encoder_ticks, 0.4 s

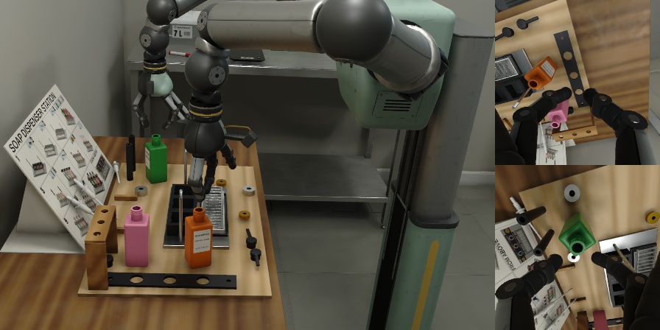R joints 109 29 -120 88 -69 17 -23, 590 -202 183, 0 0 -100, -98 17 0, 35, tips 0 -28 145, 23 100 131, 0 25 146, -23 99 133. L joints 128 55 -125 120 -77 16 40, 454 302 252, 0 0 -100, 35 94 0, 13, tips 0 16 145, 23 -103 129, 0 -15 147, -23 -102 129. Torso joints 837. Base. Camera 455 1258 764, -8 -90 -43, -100 6 6
3283,2378,678,3044,1259,2242,1791,35,0,-28,145,23,100,131,0,25,146,-23,99,133,3500,2672,628,3416,1170,2233,2505,13,0,16,145,23,-103,129,0,-15,147,-23,-102,129,837,0,0,2048

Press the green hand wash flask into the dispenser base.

3243,2373,671,3031,1286,2214,1789,35,0,-28,144,23,103,128,0,25,146,-23,103,129,3500,2672,628,3416,1170,2233,2505,13,0,16,145,23,-103,129,0,-15,147,-23,-102,129,837,0,0,2048
